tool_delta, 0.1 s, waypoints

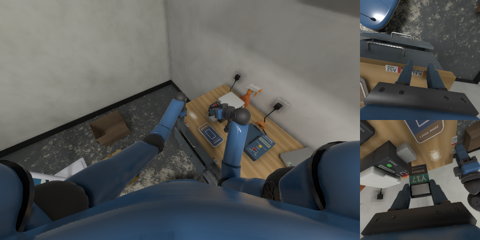R 217 583 443, -19 70 68, -96 0 -27, 51. L 0 754 493, 0 100 0, -55 0 84, 37. Base. Camera 764, 0 84 54, 100 0 0

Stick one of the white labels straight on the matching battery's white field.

R500500500500500500490 L500499495500500500496 B500500500
